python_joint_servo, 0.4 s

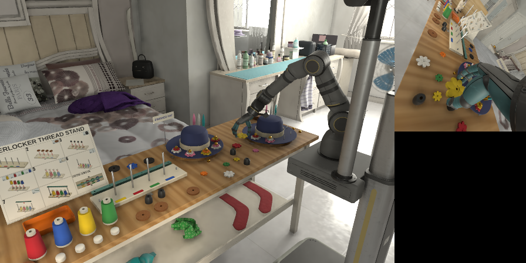R joints -32 22 -23 115 -111 -36 79, 463 169 155, 0 0 -100, 54 84 0, 49, tips 12 9 104, 20 71 105, 5 70 105. Torso joints 548. Base. Camera -484 1195 784, 72 -56 -40, -62 -78 -2
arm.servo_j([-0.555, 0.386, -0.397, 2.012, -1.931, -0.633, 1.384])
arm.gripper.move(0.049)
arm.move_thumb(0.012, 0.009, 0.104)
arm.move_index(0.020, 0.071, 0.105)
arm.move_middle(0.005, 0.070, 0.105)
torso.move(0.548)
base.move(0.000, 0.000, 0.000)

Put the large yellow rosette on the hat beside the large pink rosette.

arm.servo_j([-0.310, 0.393, -0.504, 2.051, -1.979, -0.869, 1.102])
arm.gripper.move(0.034)
arm.move_thumb(0.013, 0.024, 0.103)
arm.move_index(0.019, 0.063, 0.105)
arm.move_middle(0.005, 0.063, 0.104)
